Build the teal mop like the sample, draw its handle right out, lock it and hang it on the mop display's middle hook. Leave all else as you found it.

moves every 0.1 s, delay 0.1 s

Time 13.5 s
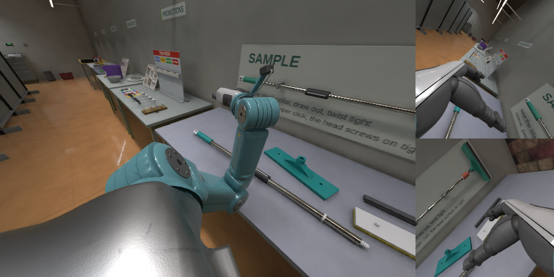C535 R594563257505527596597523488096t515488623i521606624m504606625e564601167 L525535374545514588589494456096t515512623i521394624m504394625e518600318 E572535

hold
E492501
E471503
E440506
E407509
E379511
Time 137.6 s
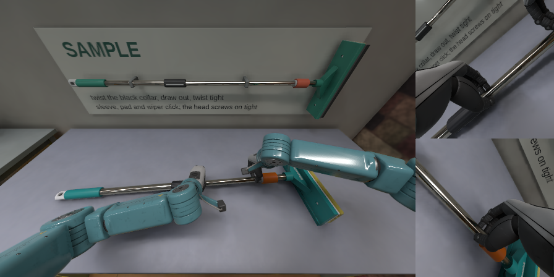C541 R548618327520595478493524597013t520535622i524563625m505562623e607560284 L495621323509597522501522403017t516466623i521434625m504434626e420596277 E500541

R538507504 L447504504t500490497m499505498e461491489
R500500500500500500500 L500500500500500500500t500493498i499509498e500500500
R494500499 L511500500
R494501499 Lm498506498
Rt504523489i496483493 Lm500503499
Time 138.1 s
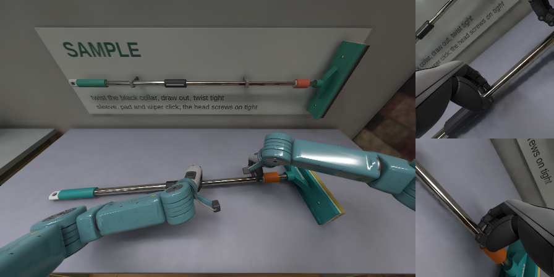C541 R547617328518596479491523597005t517540620i524560624m505560622e607560283 L491620323510597523500523403015t516464623i521434626m504435625e415595276 E500541

Rt502517492i496486494m500498499 Lt500492497
Rt502512495i498489496m500499500 Li500508498
Rt501509497i500492497m500501501 Lt500496499i500504499m500501500
Rt500499501i500499500m499504502 L500502501t500501500i499500500m501500500
Rt499489504i500507502m499507503 Li500499500m500499500
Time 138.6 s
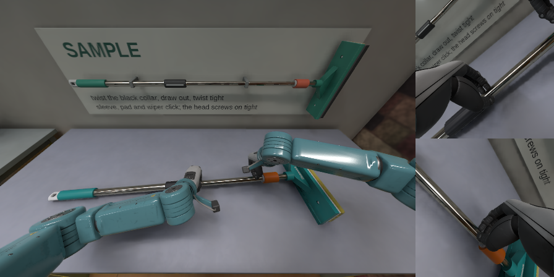C541 R548617328519596479492523597005t516540621i521559623m505560623e608560284 L491621323510597523501523403016t517465623i521434626m505434626e416595276 E500541

Rt499486504i500509502m500507502 Lt500502500i500498500m500498500
Rt499485503i501509502m500505501 Lt500502500i500498500m500498500
Rt500491501i501506500 Lt500503500i500497500m500497500
Rt500497500i500501500 Lt499512501i500492500m500492500
Rt500501500 Lt499514501i500492500m500491500
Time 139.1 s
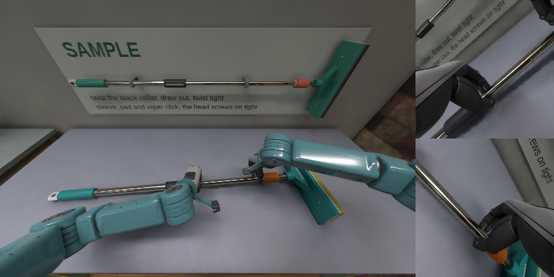C541 R548618328519596478492523597030t515524625i521569625m504568625e608560283 L491621323509597522501522403027t516471623i521428626m505429626e416595276 E500541

Lt499512501
Ri500499500
Lt500503500
Lt500502500
hold
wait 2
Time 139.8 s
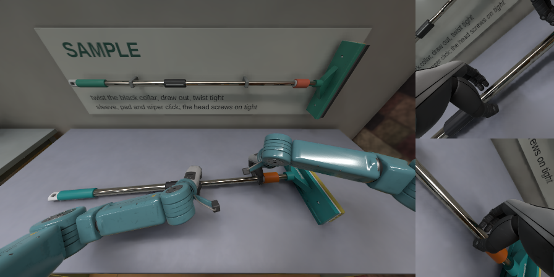C541 R548618328519596478492523597028t515525625i521568625m504568625e608560283 L491621323509597523501523403046t515484624i521423626m505422626e416595276 E500541

hold
R500501500 L501500500
R500502500500500499500
R500503500500501498500 L501500500
R499505500499501498500t500501500i500499500
R499505500499501498500t500506500i500495500m500495500
R500505499500501498500i500495500 L499500500
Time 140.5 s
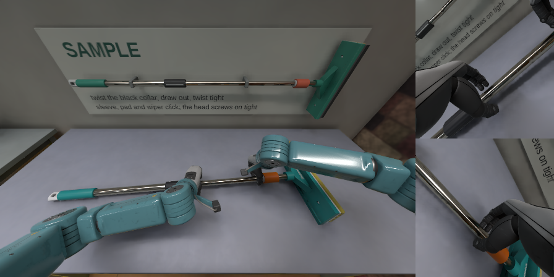C541 R548620328521595477493525597027t515526625i521567625m504568625e607561284 L491621323509597523501523403046t515484624i521423626m505422626e416595276 E500541

R500504499500501498500t500506500i500495500m500495500 L493501500499499499500
Rt500505500i500495500m500495500 L485502500497499497500
Rt500505500i500495500m500495500 L476502500495499496500
Rt500500499i500494500m500500499 L469503500494498495500
Rt501507498i500496499m500497499 L467504500494498495500e465489486
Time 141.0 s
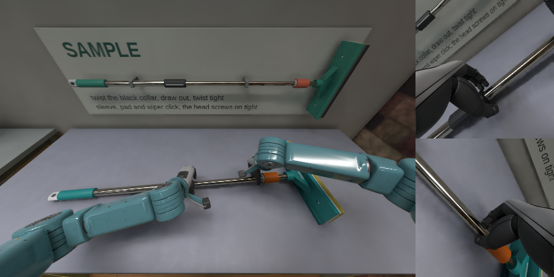C541 R548621327523595477495525597014t515532625i521560626m504561626e605562284 L484621323513598518503518402046t515484624i521423626m505422626e410594274 E500541

Rt502518494i499490496m500494497 L467504500494498494500t500499500i500502500m500501500e466486486
Rt503527490i499484493m500490496 L473502499495498495500t500495500i500506500m500506500
Rt503528488i499483492m501490495 L482501499496499497500i500506500
Rm501489495 L491501500t500495500i500507500m500506500
Lt500496500i500502500m499506500
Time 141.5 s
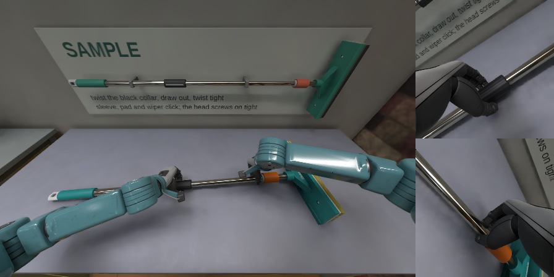C541 R548621327523595477495525597008t516536624i522558625m504561625e606562284 L471623322520597510507508401036t515479624i521429626m505428626e394588267 E500541

Ri498483493 Lt500496500m499506500
Lt500501500i500503499m500501499
Lt500489498i500510498m500504498
Lt501478494i500516496m501507497
Lt502471491i499519494m500509497
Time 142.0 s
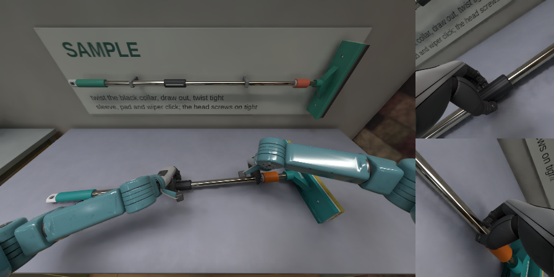C541 R548621327523595477495525597008t515537623i520558625m504561625e605562284 L471623322520597509507508401029t515477624i521432625m504432625e394588267 E500541

hold
Lt502472491i499520494m500510497
hold
Rt502519492i500484493
L500501500499500500500
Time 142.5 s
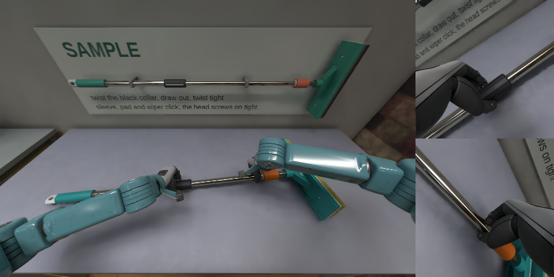C541 R548622327523595477495525597000t516543622i520555624m505556624e605562284 L471623323520597510507509401027t515475624i521433625m504433625e394588267 E500541

L500501500497500500500
L500502501494500500500
L499502502489501499500
L499502502484501499500
L499502503481501499500
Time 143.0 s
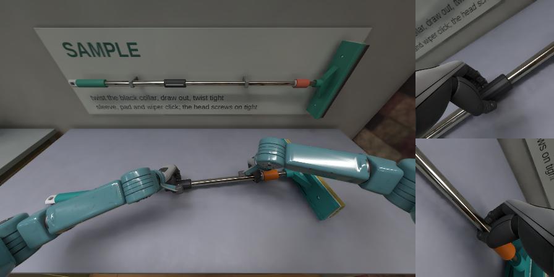C541 R548622327523595477495525597000t516543622i522555624m505556623e605562284 L471623323521598496507494400027t515475624i521433625m504433625e396587270 E500541

L500502503480501499500
L500502503480501498500
L500502503480501498500
L500502503480501499500
L500503504480501499500
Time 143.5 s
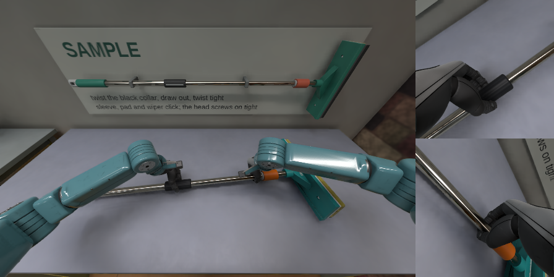C541 R548622327523595477495525597000t516543622i522555624m505556623e605562284 L471623323523590462505460408027t515476624i521434625m504433625e401584278 E500541

Rt500517493i498484493 L500503504481501499500
L500503503483501499500
L500501502487500499500
Ri499484493m500496499 L500499501492500499500t502482493i499518493m500506498
Lt502488496i499515495
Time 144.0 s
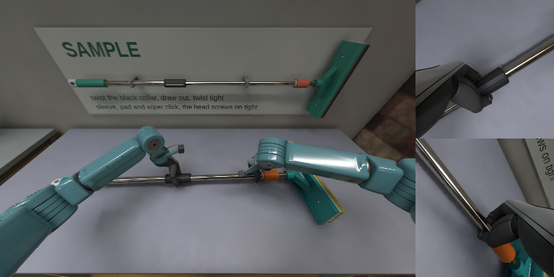C541 R548621327523595477495525597000t515544622i520554623m505553622e605562284 L471623324524577441503438421001t516459620i521442623m504442622e407582283 E500541

Lm500503500
Rt503517492i502483492m500498499 L499499500500500500500t501488496m500502500
Lt502486495i500515495m500503500
Rt502517493m500497499 Li500516495
L499499500
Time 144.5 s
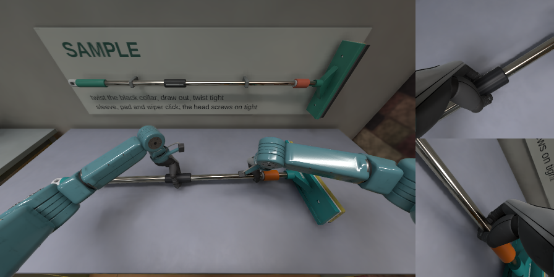C541 R548621327523595477495525597000t516544622i521554623m504552623e605562284 L471623323524576439503437423000t516460621i521443624m504447622e407582283 E500541

R501498500 L498499500
R502498500i499484493m500496497 L497500500
R504498500 L494500500
R506498500 L492500499
R508498501 L490500499t500484494i499517493
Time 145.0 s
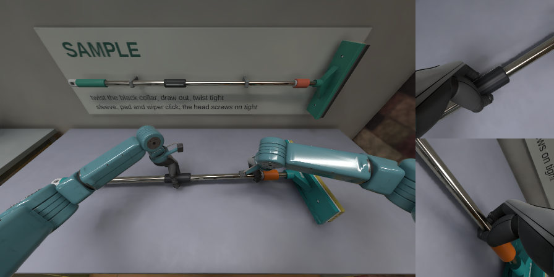C541 R549621327523595477495525597000t515545622i520554624m504551621e606562284 L469624323524576439503437423000t517459621i521445624m504447621e406582283 E500541

R509499500t500516493i499483493 L490499500t499485494i499516494m500502500
R506498500m500496499 L492499500t500487495i499514494m500503500
R504498500 L493499500
R503498500i494487494 L494500500t501486495i498515494m500503500
R503498500t500517492 Lt501485494m500503499
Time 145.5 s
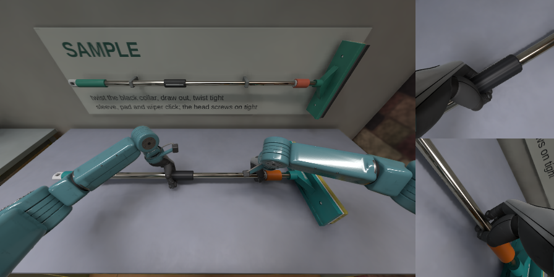C541 R552621327523595477495525597000t515544622i526552624m504550622e608561283 L466624323524576439503437423000t515456621i519448624m504450622e404582281 E500541

Li500517493
Rt502516493i496484493m501498499 Lt502483493i503518492m501503499
hold
hold
Rt500512495i493489495 Lt501488495i500512495m500502499
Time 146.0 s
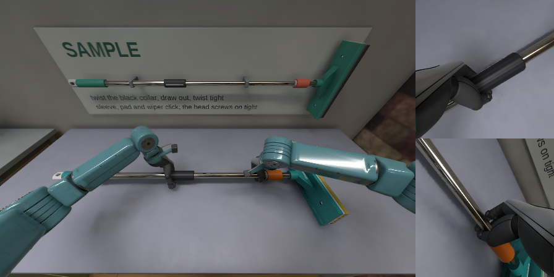C541 R552621327523594476496525597000t517544622i528551624m505550622e608561282 L465624323524576439503437423000t515457621i520448624m505451622e404582281 E500541

Rt499504499i496496499m499500500 Lt500496499i500503499m500501500
Rt499500500i500501500m500501500 Lt500501500i500499500m500499500
R500499500t500499500i501501500m500502500 Li500499500m500498500
Rt500499500i501500499m500502500 L499499500t500502500i500499500m500497500
R500498500t500498500i501500499m500503500 Lt500502500i500499500m500497500
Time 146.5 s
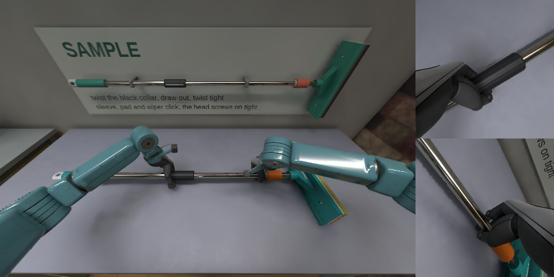C541 R552622327523594477495525597000t516543622i527556625m505552623e608561282 L465624323524576439503437423000t515459622i520445625m505449622e404582281 E500541

Rt499491501i500505500m500508501 Lt500508501i500493500m500491501
Rt499481501i497513500m499517501 Lt500517502i500485500m499484502
Rt500481501i494518500m499520501 Lt500523502i500478499m499480502
Rt500488501i496511500m499517500 Li501478498m500483501
Ri497504501m500505501 Lt500509501i501485498m500489501
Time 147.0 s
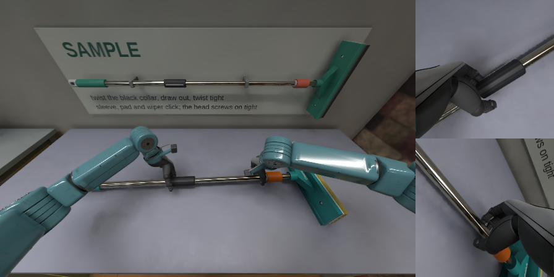C541 R552621328523595477495525597036t515523624i523573625m504575625e608561282 L465624323524576439503437423043t515481624i520420624m504426625e404582281 E500541

Rm500497501 Lt500503500i501493499m500493500
Li500504501
Ri499499500 Li500508502m500500499
L500501500m500502500
R500501500 L500502500i500504501
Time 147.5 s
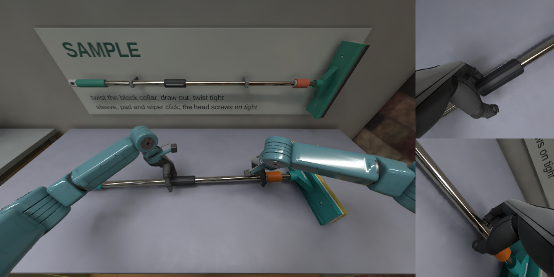C541 R552621328523595477495525597036t515522624i521572626m504572625e608561282 L465624323524576439503437422048t515484624i521420625m504421625e404582281 E500541

R500502500 L500502500
R500503500 L500503500
R500503500 L500503500
R500503500 L500503499
R500502500 L500503499
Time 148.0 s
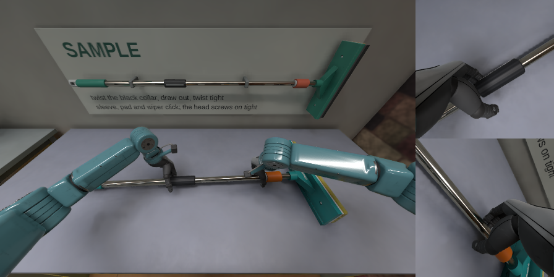C541 R552622328523595477495525597036t515522624i521572626m504572625e608562282 L465625324524576440503437422046t515484624i521422626m504423625e404582281 E500541

R500502500
L500503498
R499500500 Lm500497501e498498501
L500503498
R497498500
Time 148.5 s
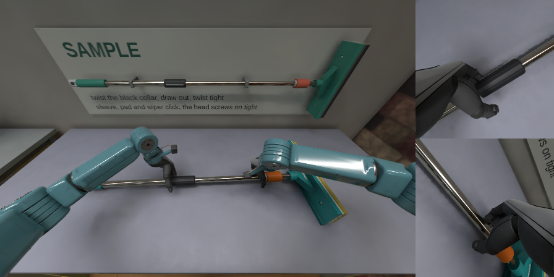C541 R552623328523595477495525597036t515522624i521572626m504572625e608562282 L465625324524576440503438422046t515484624i521422626m504424625e403581281 E500541

R496496500 Lm500496501
R494495500 L500503498499500500500
R493494500 L501502498500500500500
R492494500 L502499499503500501500m500496501
R492494500501499500500 L504495499507500501500m500495501
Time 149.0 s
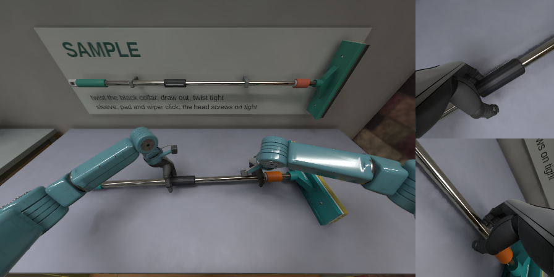C541 R549620327523595477495525597036t515522624i521572626m504572625e606562284 L466624323523578442503440420047t515484624i521422626m504422625e403581281 E500541

R494495501 L505490499512501502500
R497497500 L506486499515501503500m500501500
R499499500 L508484500517501503500m500503499
L510484500518500504500t500497500i500500499m500502499
R500500500 L513487499517500504500t500495500
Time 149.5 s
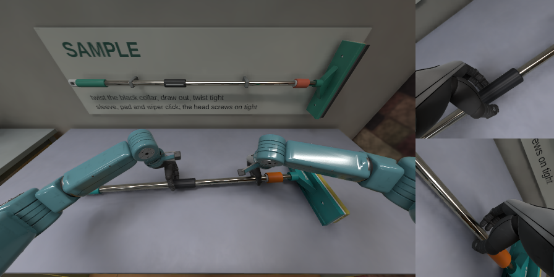C541 R547619328523595478494524597036t515522624i521572626m504572625e605561285 L469618324518592465505464407047t515484624i521421625m504421625e400581280 E500541

L517489498516501504500
L522492497515501505500t500496500i500499500
L526493497515500506500t500497500i500504501m500502500
L528494497513500506500t501484497i500513499m500507499
L526495497511500506500t500499500i500505500m500505500
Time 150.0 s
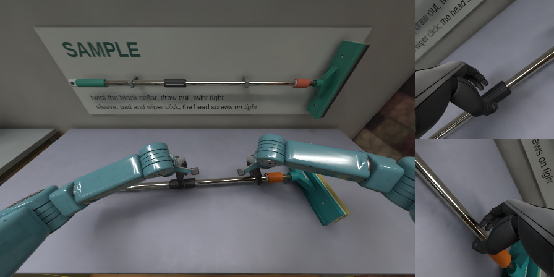C541 R547619328523595478494524597036t515522624i521572626m504572625e605561285 L480614324509599491506491401035t516475624i521425625m504424625e409583284 E500541

L519497498509500504500i500504500m500505500
L512498499506500502500t500497500i500505500m500502500
L506499499t501481495i499513497m500505498
Lt500503500i500499500m500501500
Li500495501
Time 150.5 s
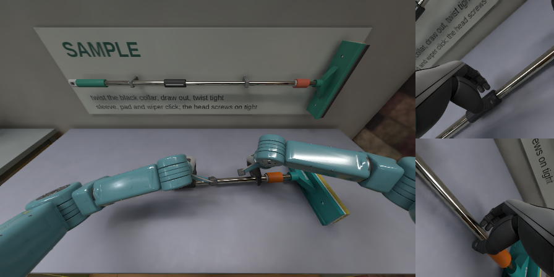C541 R547619328523595478494524597036t515522624i521572626m504572625e605561285 L486613323505600501507500400017t516464622i521435624m504430624e415584286 E500541

hold
Ri500499500m500499500 Lt499504501
Rt500501500 L501501500501501501500t500498500i500501500
R502500500500501500500t501512498i500492499m500496499 L504502501t501489498i500506499m500503499
R505501501t500503500i500497500m500497500 L509504501503501501500t500497500i500502500m500501500
